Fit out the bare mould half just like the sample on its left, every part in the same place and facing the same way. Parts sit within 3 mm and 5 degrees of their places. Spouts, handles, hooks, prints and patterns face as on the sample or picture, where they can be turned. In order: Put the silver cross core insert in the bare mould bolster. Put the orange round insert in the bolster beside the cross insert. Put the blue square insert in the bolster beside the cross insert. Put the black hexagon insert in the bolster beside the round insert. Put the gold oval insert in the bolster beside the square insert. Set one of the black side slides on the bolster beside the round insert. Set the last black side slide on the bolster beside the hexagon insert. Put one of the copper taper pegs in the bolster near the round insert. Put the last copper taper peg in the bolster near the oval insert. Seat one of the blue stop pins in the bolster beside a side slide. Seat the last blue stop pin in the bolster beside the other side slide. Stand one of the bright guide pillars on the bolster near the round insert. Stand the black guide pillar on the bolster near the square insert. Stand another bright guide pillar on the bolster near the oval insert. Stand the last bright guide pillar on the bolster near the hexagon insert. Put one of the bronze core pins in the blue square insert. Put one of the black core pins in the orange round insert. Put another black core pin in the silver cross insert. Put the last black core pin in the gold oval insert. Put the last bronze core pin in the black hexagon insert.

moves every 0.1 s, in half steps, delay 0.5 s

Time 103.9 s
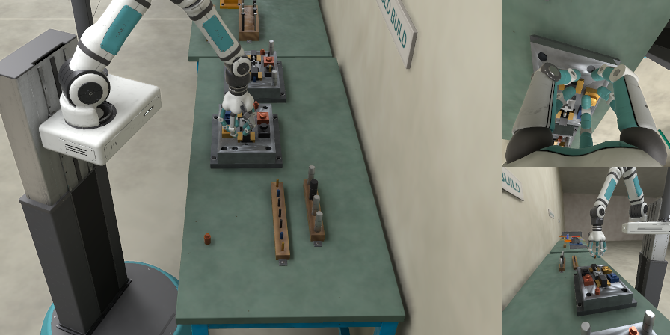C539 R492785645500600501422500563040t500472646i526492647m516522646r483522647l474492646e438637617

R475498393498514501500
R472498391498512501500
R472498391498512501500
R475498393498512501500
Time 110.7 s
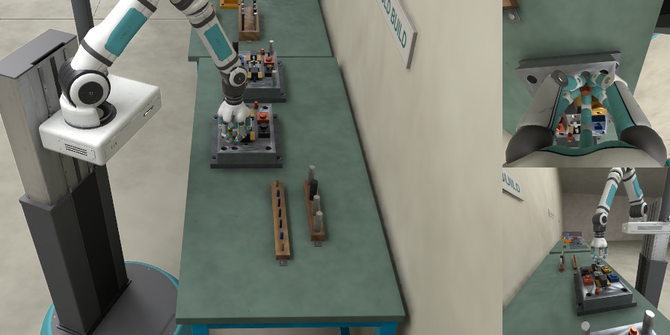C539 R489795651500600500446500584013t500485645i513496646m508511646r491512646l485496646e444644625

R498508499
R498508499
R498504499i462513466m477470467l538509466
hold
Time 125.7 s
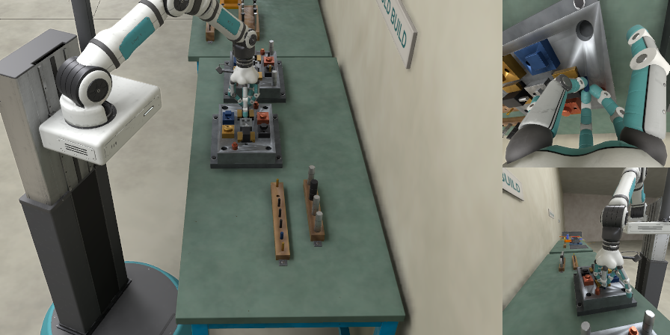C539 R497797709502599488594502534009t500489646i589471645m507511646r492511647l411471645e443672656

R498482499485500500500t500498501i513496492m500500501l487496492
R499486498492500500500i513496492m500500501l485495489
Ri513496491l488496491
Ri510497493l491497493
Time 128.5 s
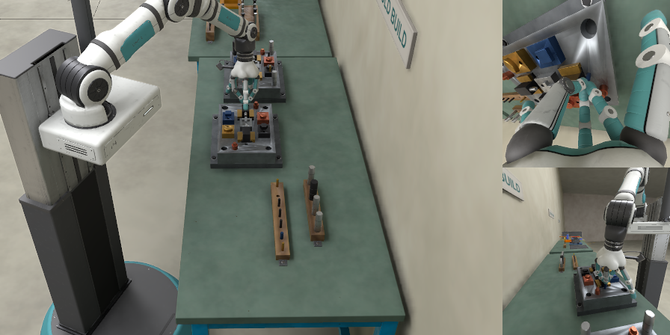C539 R498795710501597474594507533000t500491648i602467638m503502649r492504647l398467637e442678660

Ri503499498
Rt500506497l498499498
R496512493
R497506497t500500499i502499498m497498498r503500498l497499498
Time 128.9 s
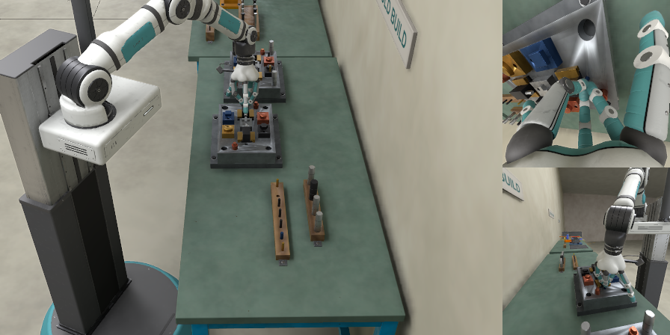C539 R498798710501597474594507533000t500493646i602467638m504503650r492504647l398467638e443680660

R498496499t500491500i506498495m503507499r498508499l495498496
R499490502t500484502i508498494m508512498r495513500l494498495
R497482503t500485501i506498495m510514498r494513501l494498495
R497470503t500492500m507510498r495508501
R498460494
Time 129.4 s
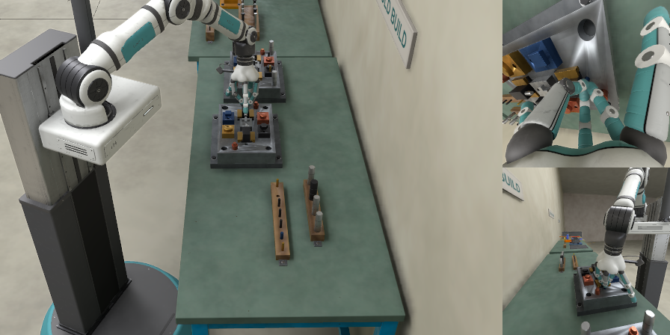C539 R498798710501597474594508533000t500494646i605466636m505504650r493505647l396466636e443680660

R506450469
R511450438502502499500
R516466412504504501500
R520486396504504501500
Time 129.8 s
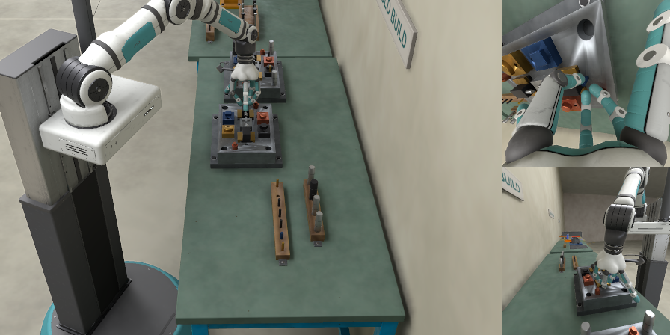C539 R497796710501597474594508533024t500478647i612464630m511515647r488516647l388463630e442679660

R520498390504506501500
R520498390504506499500
R520498390504506499500
R520498392504506501500
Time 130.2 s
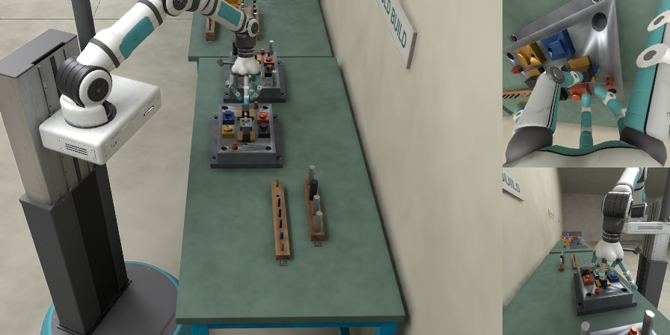C539 R499786702501597475594507532029t500478647i613463629m513518646r487518647l387463629e442666652

R518498392504506501500
R518498392504506499500
R518498391506506498500
R520496390506508500500
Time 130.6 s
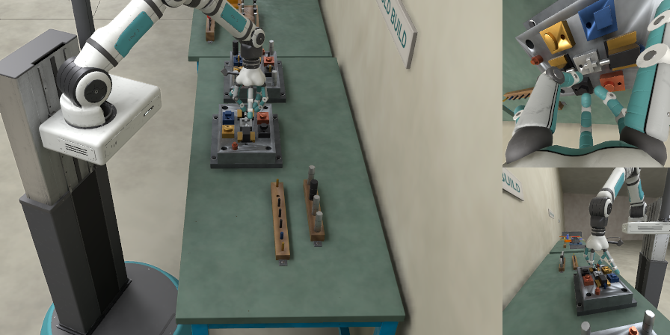C539 R504786678500598479596506529029t500477647i613463629m513518646r487518647l387463629e445656640

R520496390506508500500
R518498392506508498500
R518498392506508498500
R518498392504506499500
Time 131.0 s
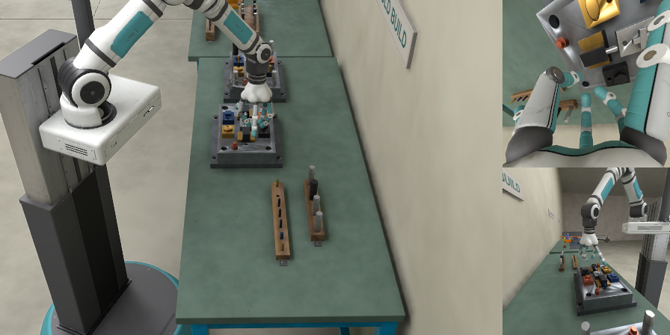C539 R508786655499598483597505525029t500477647i613463629m513518646r487519647l387463629e448650628

R518498391504506499500
R518498392506508498500
R518498392506508498500
R518498392506506498500
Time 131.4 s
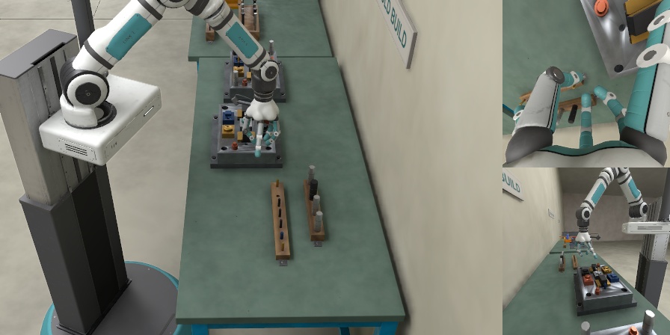C539 R513786632498599488598504519029t500477647i613463629m513518646r487519647l387463629e450647615

R518498391504506499500
R518498391504506499500
R518498392503506497500
R517500393503506497500
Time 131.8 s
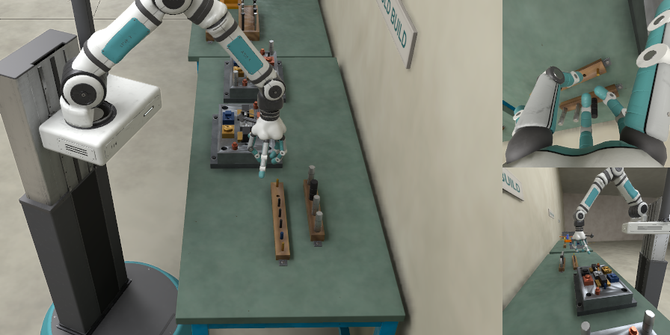C539 R518786608498600493599503514029t500477647i613463629m513518646r487519647l387463629e453646602

R517510395504504499500
R517526401504504499500
R514552421
R509570445
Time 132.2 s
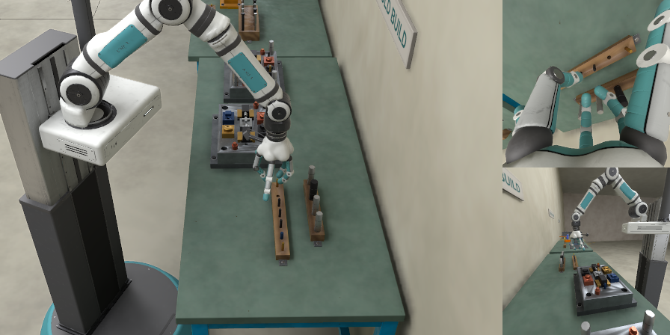C539 R522786585499600497600501510029t500477647i613463629m513518646r487519647l387463629e454648589

R502564472
R499546490
R497522497499502498500
hold
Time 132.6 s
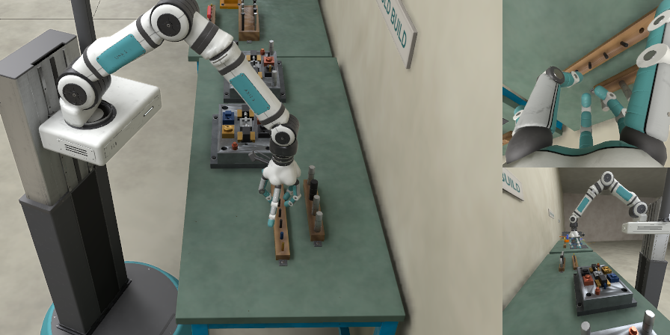C539 R527790563500600500600500506029t500477647i613463629m513518646r487519647l387463629e459655578

hold
R498498501500500500500
R498502501t500502500m499499500r501498500
R498514499t500505500m498497500r503495500
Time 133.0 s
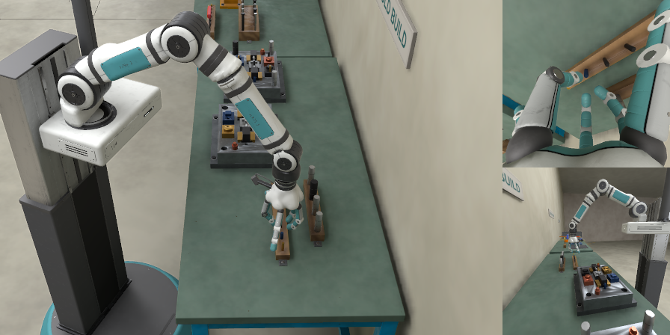C539 R528803558500600500600500506029t500477647i613463629m513518646r487519647l387463629e463663575

R498526499t500505500
R498530499t500505500m497496500r504495499
R496528501t500505500m497496500r504495499
R496520499t500505500m497496500
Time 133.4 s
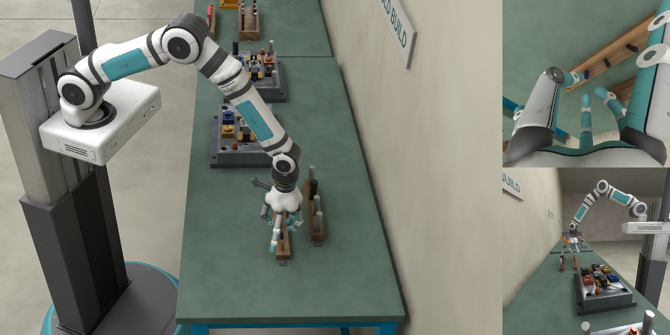C539 R528803558500600500600500505029t500478647i613463629m513518646r487518647l387463629e463663575

R498512499t500505500m497496500r503496500
R499504498t500505500m497496500r503496500
Rt500505500m497496500r503496500
Rt500500499r500500499
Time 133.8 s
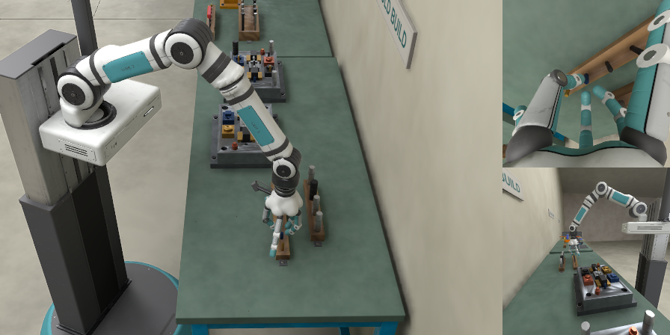C539 R528809558500600500600500505018t500484647i613463629m511515647r490513647l387463629e465667574

Rt500508494i499501501m496494495r505494495l502501502
Rt500516489i496501503m492489491r509488491l506502505
Rt500517490i493502506m492489491l506502505
Rt500515492i494502505r508490493l506502505
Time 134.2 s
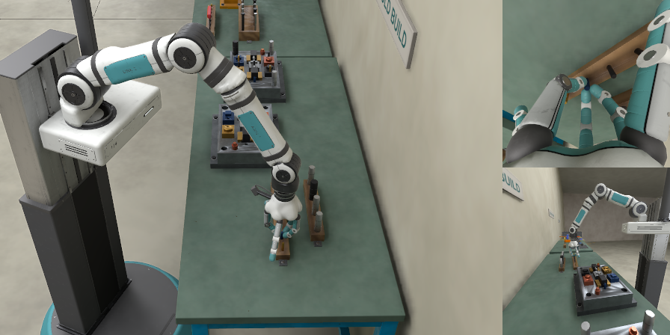C539 R528811558500600500600500505008t500489647i613463629m508511647r493509647l387463629e466669574

Ri494502505l506502505
Rt500514491i494502505l506502505
Ri494502504l506502504
Ri494502504l506502504
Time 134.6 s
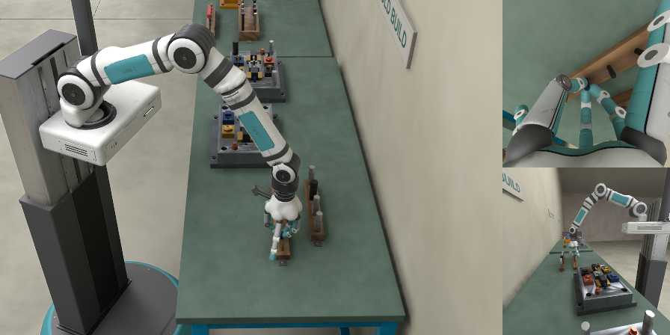C539 R528811558500600500600500505005t500490646i610464632m507509646r494508646l391464632e466669574

R498490499l506502504
R498484499i495502503l507502504
hold
R496494499
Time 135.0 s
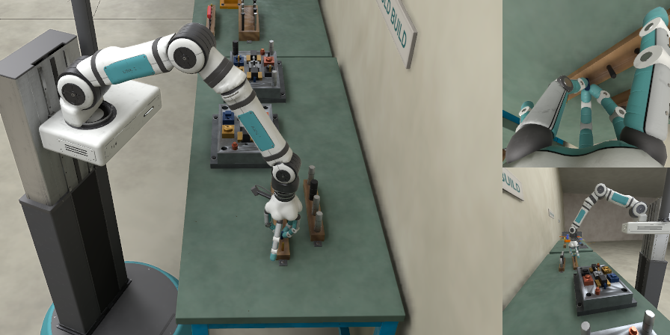C539 R528811558500600500600500505005t500491646i603466638m507510646r494508646l398467638e466669574

Ri497501502l504501502
hold
R498496501
R498480501
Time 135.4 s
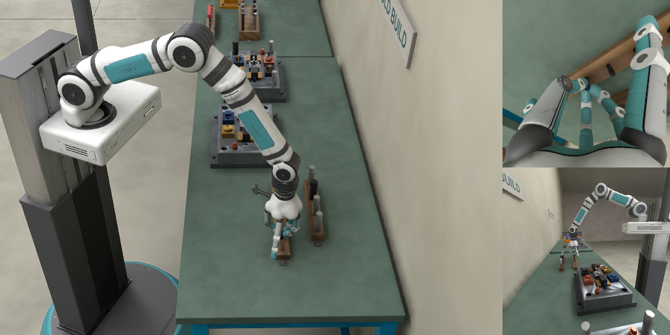C539 R528809557500600500600500505005t500491646i596469642m507510646r494508646l405469643e465667574

R497458503
R492434515
R487418533500502500500
R480426560502504501500i501500499r508489492l501501500
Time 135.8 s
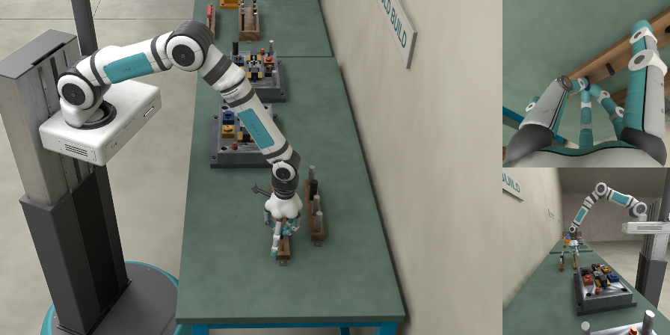C539 R528809558500600500600500505005t500491646i593470644m507510646r494508646l409470645e465667574

R473446585502506501500t500515490m491487491r509488491
R470470596502508501500t500517488i500500499m490486489r510486489
R467486601504510501500t500518488i498500501m489485489
R466496604505512503500t500519487i497501501m489484488r511485488
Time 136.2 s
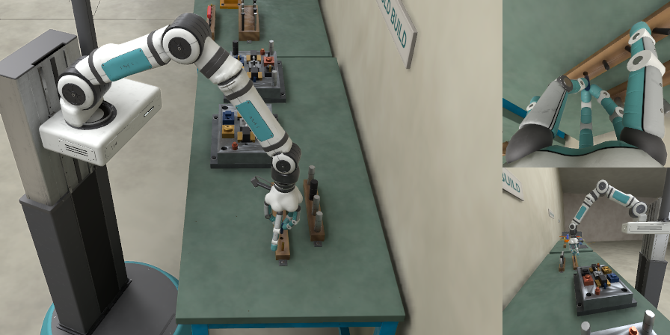C539 R527799560500600500600500505005t500491646i593470644m507510646r494508646l410470645e460657578

R468498603505512503500i497501501
R468498603506512500500
R468498603506512500500
R465498602506512500500
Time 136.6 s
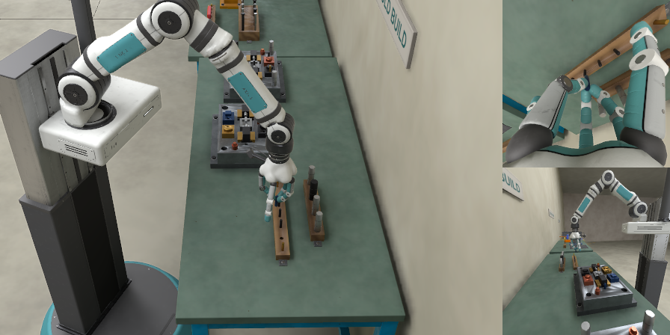C539 R522789579500600501600500500004t500491646i593470644m507510646r494508646l411471645e455649588

R465498602507514502500
R468498603507514502500
R468498603506512500500
R468496603504510501500
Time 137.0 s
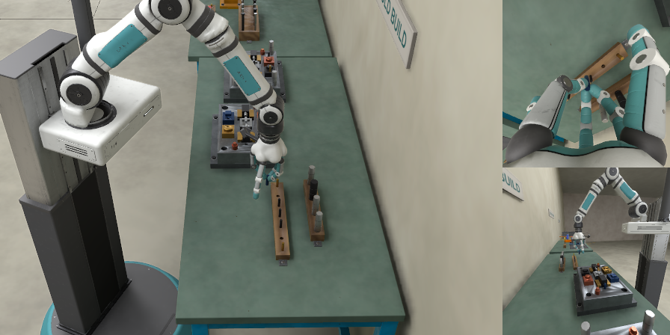C539 R515789602499600505600501491004t500491646i589471645m507510646r494508646l411471645e452646598

R467496601504510501500
R469498599504508501500
R470500590504506499500
R478508567504504499500
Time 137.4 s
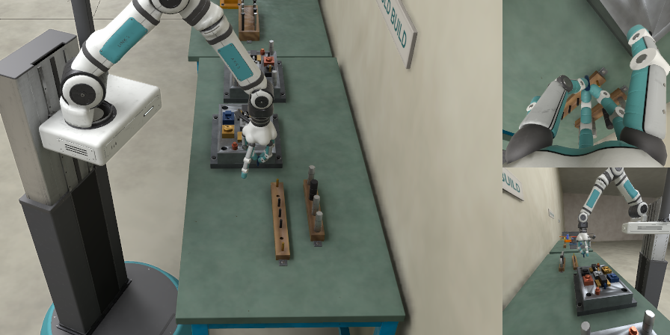C539 R508789625499600509598503481004t500491646i589471645m507510646r494508646l411471645e449644609

R484514538
R492510515
hold
R499498498
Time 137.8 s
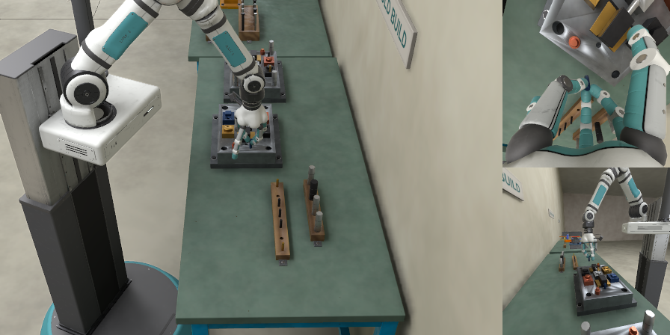C539 R502789647499599511597504474004t500491646i589471645m507510646r494508646l411471645e446644619

hold
R498498501
R495504506503502495500
R494512508504502493500
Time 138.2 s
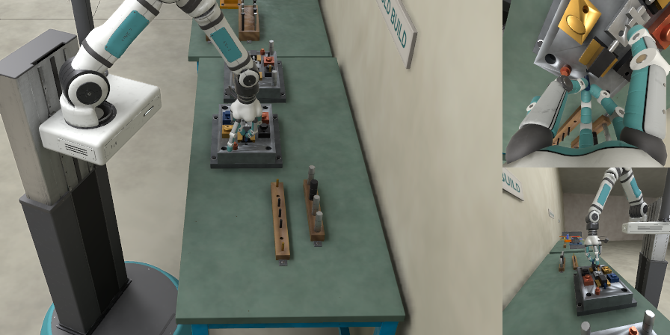C539 R499791655499599512596504473004t500491646i589471645m507510646r494508646l411471645e446646622

R495514506503500495500
R496514501
R498512499m488484487r512486488
R498512499
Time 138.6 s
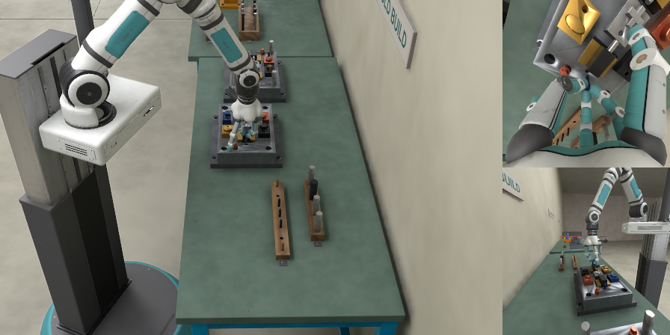C539 R500792655500599512596504473004t500491646i589471645m507510646r494508646l411471645e447646622

R498510499
R498508499
R498504499
hold
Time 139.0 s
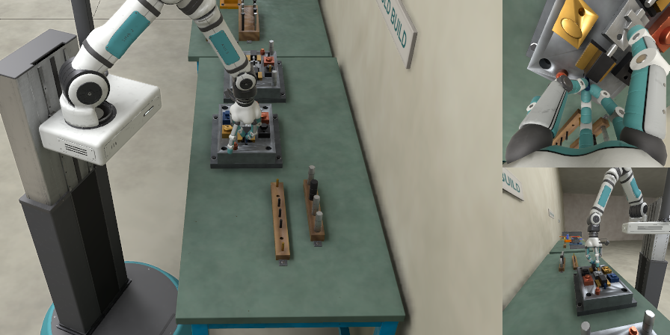C539 R499795656503599514596501472004t500491646i589471645m507510646r494508646l411471645e448647623

hold
R498500499t500509494m494492494r506493495
R498498499t500500501m500499500r500499500
Rt500499500m500501500r500501500
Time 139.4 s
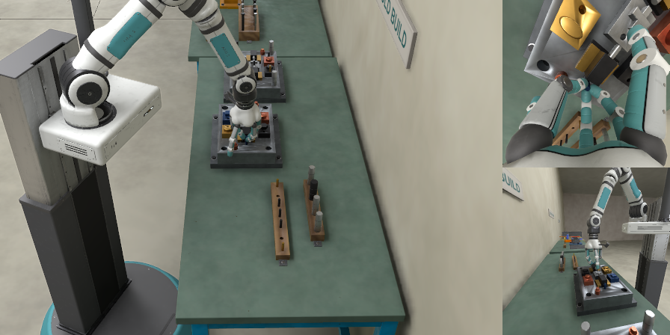C539 R499797656503599514596501472004t500491646i589471645m507509646r494508646l411471645e449648624

Rm500501500r500501500
R497500497502500499500m500501499r500501499
R498498494504500501500t500499499i502499499m500501499r499501499l498499499
R498492494509500504500t500495499i503499499m503504499r497504499l497499499
R499486496514500504500t500493500i513496493m503504500r496505500l488496494
R497482497514500504500t500495501i516495490r497504501l487496492
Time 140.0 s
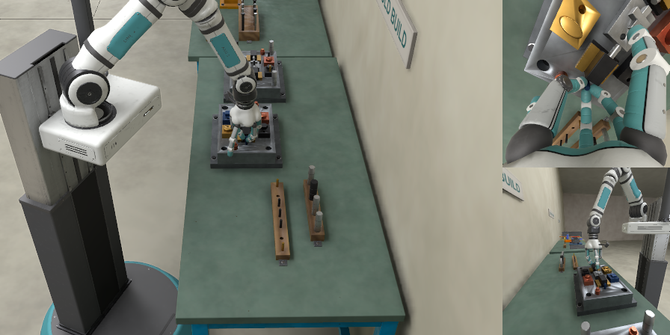C539 R499797656503599514596501472008t500489647i589471645m508511647r493509646l411471645e449648624

R496482501511500503500i514495490m500500501l485495489
R496488501507500502500i511496491l489496491
Ri508498494l491497493
Ri505499496
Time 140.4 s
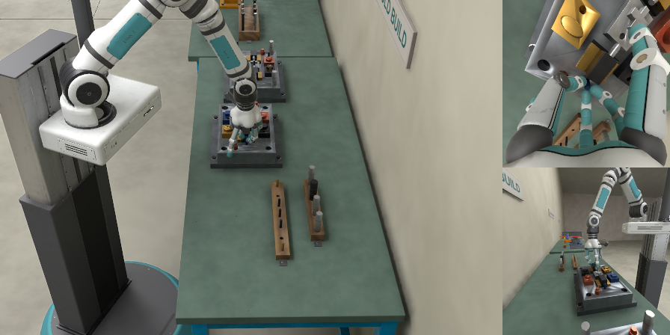C539 R499796655501598520596505473016t500485646i594469643m510514646r491512645l406469643e449648621

Rl497499498
Rt500502500m499499500r500499500l499500499
R498498501t500505500i502499498m497496500r502497500
Rt500505500m497496500
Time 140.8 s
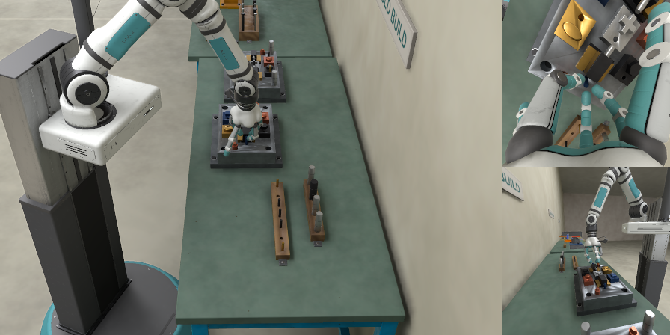C539 R499794656499597525596508473019t500482647i610464631m510514647r490514646l390464632e449647619

Rt500505500m497495500r503496500
Rt500505500m497495500r503496500
Rt500505500m497495500r503496500
Rt500506500m495494502r503496500
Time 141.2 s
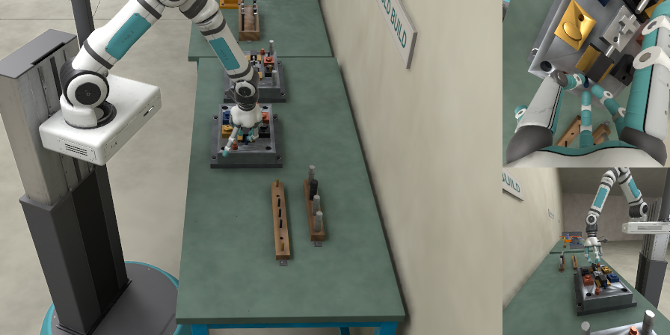C539 R499794656499597525596508473016t500484647i610465632m509513647r490514646l389464631e449647619

Rt500505500r504496500
Rr504495501
Rt500505496i500500499m494493494r504496496
Rt500507496i499500501m494493495r505495496l499500499
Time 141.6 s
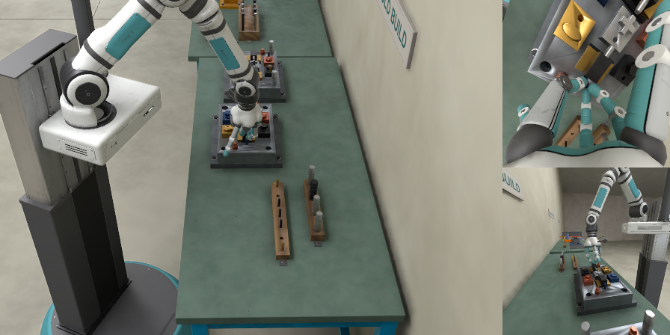C539 R499794656499597525596508473005t500491647i612464630m507508648r492509647l390464632e449647619

R496502501t500509495i499500501m492492495r506495495
R496502501t500510495i499500501m491490494r506494495l501500500
R496504501t500507496i498501501m491491495r505495496
R496508501
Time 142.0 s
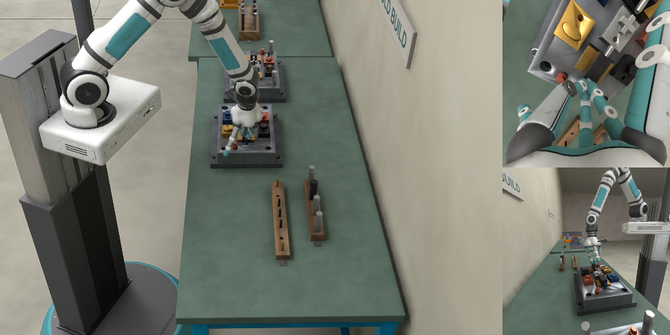C539 R499793656499597525596508473000t500494648i612464630m506505651r494506648l390464632e449647619

R496512501i499500501
R496516501i498501502
R496522501
R496528499i499500501
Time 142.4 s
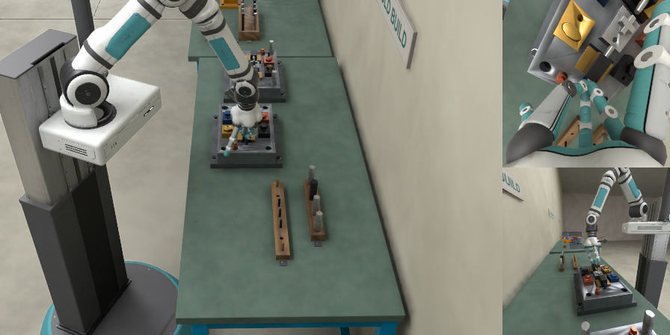C539 R499794656499597525596508473000t500495647i609465633m506505651r494506647l395466636e449647619

R496532499i499500500
R493530498
R493532498t500507497i500500499
Ri501500500
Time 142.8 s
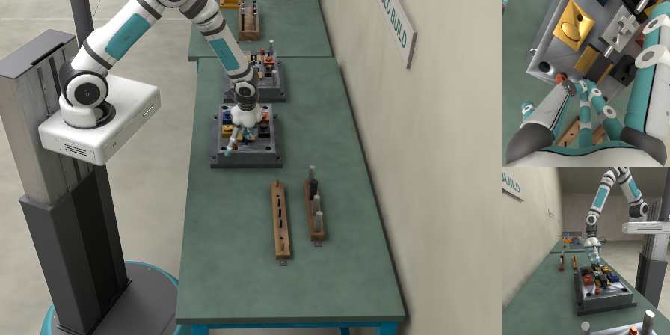C539 R499794656499597526596508473000t500495647i607466635m505504650r494505647l396466637e450648620

hold
Ri499500501
Ri501500499
R495524497
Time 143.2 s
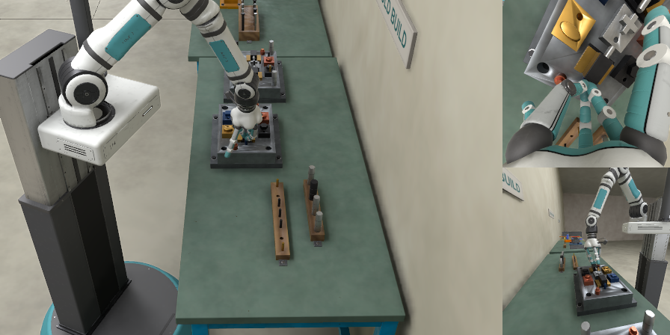C539 R499796656500597526596508473000t500495646i605466635m505504650r493506647l396466637e451649620

R498510499i500500499
R497492497
R496478493500500500500i498500501
R496472493
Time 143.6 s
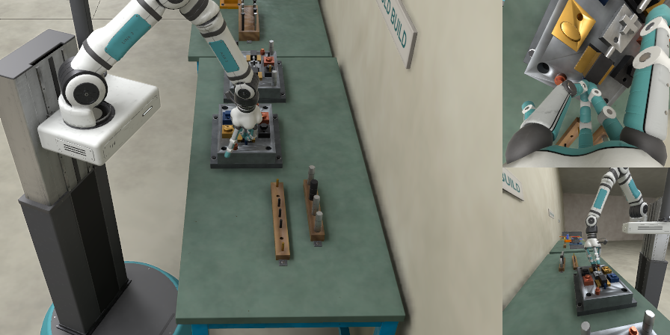C539 R499796656500597526596508473000t500496647i606466635m505505650r493506647l396466637e451649620

R498480494m493493495
R497492497t500508495i499501501m492492495r507495496l496499497
Rt500509494i498501502m492491494r507494495
Rt500510494i498501502m491491494l497499498
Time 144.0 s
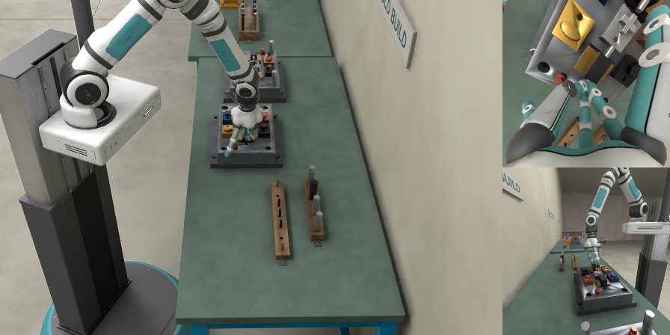C539 R499794656499597526596508473000t500495647i606466635m505504650r493506647l396466637e449647619

Rt500511494i497501502m490489493r508492494
R499502490t500511494i496501503l501500501
R502508479t500503498i494502504m494495497r504498498l505502504
R501518477l503501502
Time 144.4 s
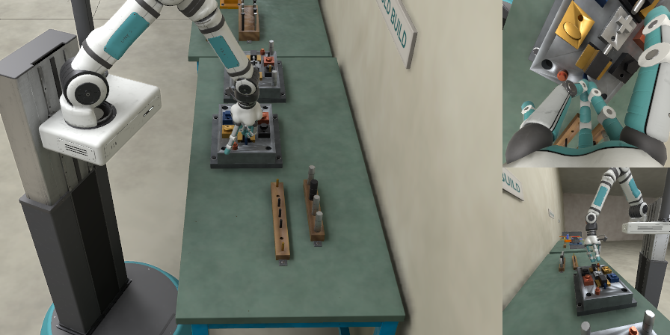C539 R499791655499597526596508473000t500495647i605466636m505505651r493506647l394466635e448645618

R500526485i499500501l501500500
R497524497i502499499l497499497
R497516505m495496497
R496506509i502500499
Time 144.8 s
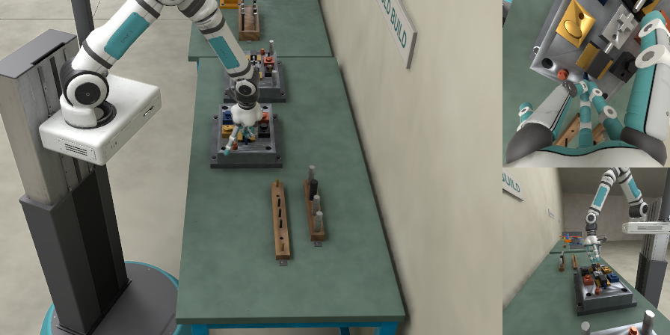C539 R500792653499597526596508473000t500495647i600467639m506505651r494506647l394466636e449646617

R497500511t500503497i501500499
R498498507i501500499
Rt500508495m492493495r506495496l494498495
Rt500512493i498501501m490490493r508492494l496499497
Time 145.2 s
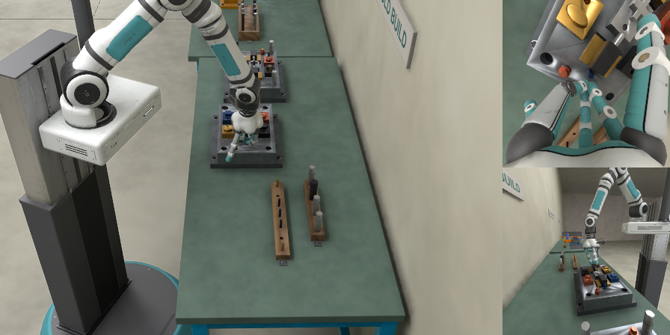C539 R500797652499597526596508473000t500494647i600467639m506505650r493506647l399467639e452649618

Rt500512494i494502504m491491494r508493495l498500499
Ri493502504r508494495l501500500
R494490502i493502504l501500501
R492478502i495502503m490490493l502500501
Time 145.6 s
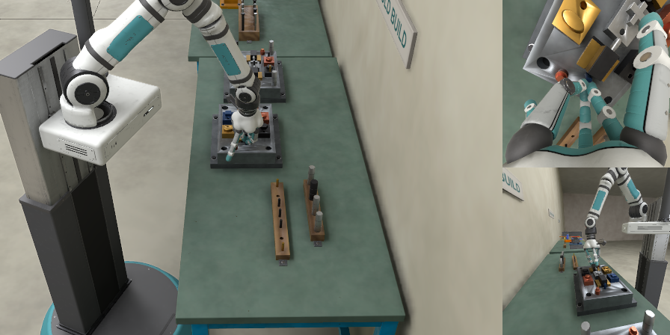C539 R500798654499597526596508473000t500494646i601467639m505503650r493505647l398467639e452649619

R493482506i495501502l504501503
R495496512t500513492m489488492r509492493l503501502
R496510509t500515491m488487491r510491492
R497516503t500517489m487485489r511489490l499500499
R494522500t500515491i501500500m488486490r510491492
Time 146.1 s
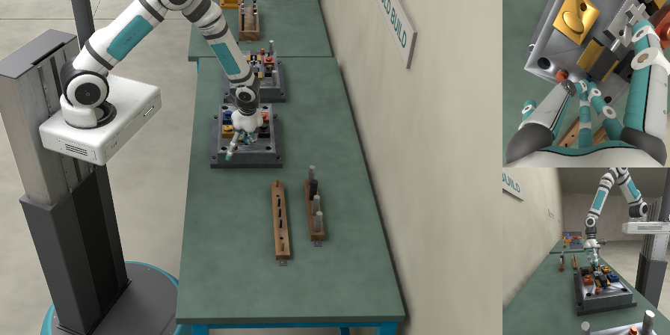C539 R500796654499597526596508473000t500495647i593470643m505504650r493505647l399467639e450648619

R494528500t500511494i504499499m490489493r508494495l494498496
R494530500t500507497i508498496m493492495r506497497l492497494
Rt500508496i509497495l490497493
Rt500507496i508497495m494490495r507495496
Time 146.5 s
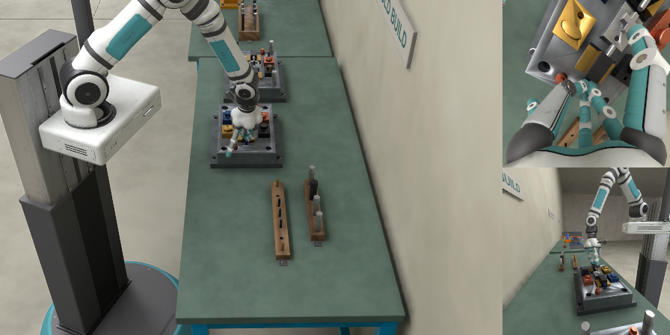C539 R499796656499597526596508473000t500495647i589471645m505504650r493504647l405469643e450648620

Rt500508495i506498496m493489494r508494495l494498495
Rr509494494
R498500499t500510494i501500499m492488493r509493494
R498498492m492486492r510493493
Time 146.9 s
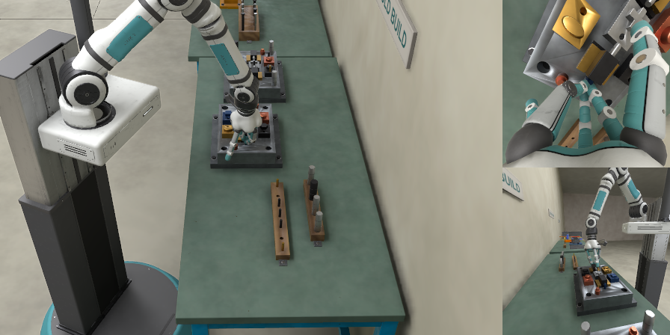C539 R499799655499597526596508473000t500496647i596469641m503506650r492506648l400467640e452650620

R498490492t500511493i499501501m492487492r510492493l497499498
R498482494t500512493i498501501m491486492
R497476497t500513492i497501502m490486491r510491492l498499498
R498474499t500514491i497501502m489485490r511490492l500501500
